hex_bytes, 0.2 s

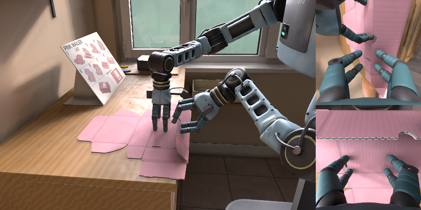R 4 424 789, -1 100 0, -14 0 -99, 84, tips 18 -50 131, 19 50 132, -19 46 132, -19 -47 131. L 61 375 686, -77 63 11, 62 78 -8, 28, tips 19 23 132, 19 -21 131, -19 -21 131, -19 22 131. Base. Camera 1181, -1 41 91, 100 3 0

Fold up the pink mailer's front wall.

8028008057FF7F980163D7FA7D17F780083F7F88008537FF8007A97FF7B776A72377380B7F3BB27FF7F27FB800800800800800800800800800800800800
